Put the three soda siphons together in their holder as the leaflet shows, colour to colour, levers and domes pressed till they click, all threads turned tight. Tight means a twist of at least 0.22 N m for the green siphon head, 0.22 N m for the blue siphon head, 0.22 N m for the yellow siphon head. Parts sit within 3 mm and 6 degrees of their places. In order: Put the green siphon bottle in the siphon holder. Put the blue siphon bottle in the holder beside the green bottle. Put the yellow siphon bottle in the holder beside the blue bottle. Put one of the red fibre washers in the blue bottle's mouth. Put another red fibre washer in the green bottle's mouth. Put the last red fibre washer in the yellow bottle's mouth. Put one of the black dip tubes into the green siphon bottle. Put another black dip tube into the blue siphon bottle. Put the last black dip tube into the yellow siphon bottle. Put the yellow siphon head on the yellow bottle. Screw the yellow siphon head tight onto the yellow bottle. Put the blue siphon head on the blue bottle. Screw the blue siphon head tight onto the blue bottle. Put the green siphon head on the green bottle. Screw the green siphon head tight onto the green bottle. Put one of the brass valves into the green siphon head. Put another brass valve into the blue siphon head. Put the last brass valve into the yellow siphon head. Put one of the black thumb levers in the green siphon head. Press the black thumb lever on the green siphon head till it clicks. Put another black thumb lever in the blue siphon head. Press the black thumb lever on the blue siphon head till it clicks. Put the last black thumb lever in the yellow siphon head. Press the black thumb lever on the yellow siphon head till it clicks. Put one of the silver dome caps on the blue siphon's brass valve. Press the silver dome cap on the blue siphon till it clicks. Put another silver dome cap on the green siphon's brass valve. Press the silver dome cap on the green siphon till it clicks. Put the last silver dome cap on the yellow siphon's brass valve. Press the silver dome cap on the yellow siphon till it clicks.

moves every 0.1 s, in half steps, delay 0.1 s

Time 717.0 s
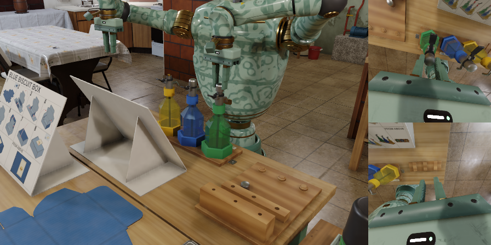C525 R424575579499600500415500553022e426542648 L527587503500600500427500569026e598517489

L502504501
L502506501
L500506500
L500506500
hold
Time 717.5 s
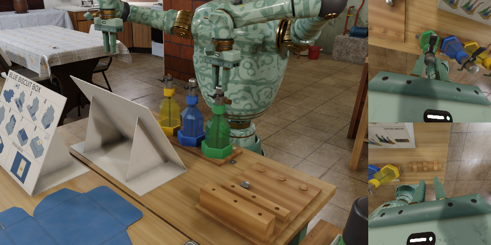C525 R424575579499600500415500553022e426542648 L527588503500600500428500569026e597518489

hold
hold
L500500500500500500512
hold
hold
hold
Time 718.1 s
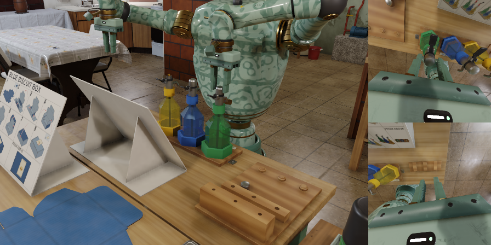C525 R424575579499600500415500553022e426542648 L527589503500600500427500569038e597518489

L502492501
L502480501
L502474501
L502478501
L502488501
hold
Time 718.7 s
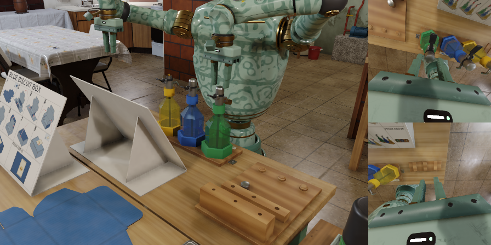C525 R424575579499600500415500553022e426542648 L527585503500600500428500569038e598516490

L500498500
L500498500500500500462
hold
hold
hold
hold
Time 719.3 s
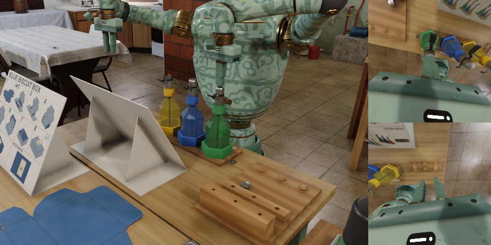C525 R424575579499600500415500553022e426542648 L527584503500600500427500569000e598515490

hold
L500504503
L500510503
L500512500
L501512498
L501516498
